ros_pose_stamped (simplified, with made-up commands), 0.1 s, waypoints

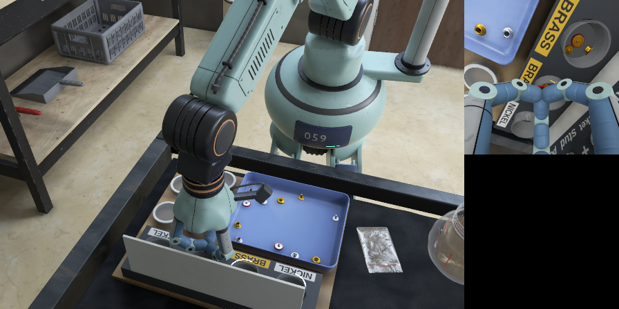R 539 -197 61, 0 0 -100, 98 -19 0, 0, tips 0 -8 131, 7 4 131, -6 3 130. Base. Camera 982 -84 668, -74 -12 -66, -16 99 0
pose: {position: {x: 0.5389, y: -0.1973, z: 0.0608}, orientation: {x: -0.772, y: -0.636, z: -0.002, w: 0.002}}
gripper: {position: 0.0000}
thumb: {thumb_x: 0.0000, thumb_y: -0.0077, thumb_z: 0.1310}
index: {index_x: 0.0066, index_y: 0.0043, index_z: 0.1307}
middle: {middle_x: -0.0061, middle_y: 0.0034, middle_z: 0.1303}
base: {forward: 0.0000, left: 0.0000, turn_left: 0.000}

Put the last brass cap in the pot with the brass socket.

pose: {position: {x: 0.5485, y: -0.2078, z: 0.0567}, orientation: {x: -0.764, y: -0.645, z: 0.000, w: -0.002}}
thumb: {thumb_x: 0.0000, thumb_y: 0.0019, thumb_z: 0.1233}
index: {index_x: -0.0071, index_y: -0.0037, index_z: 0.1187}
middle: {middle_x: 0.0069, middle_y: -0.0046, middle_z: 0.1183}
base: {forward: 0.0001, left: 0.0005, turn_left: 0.000}
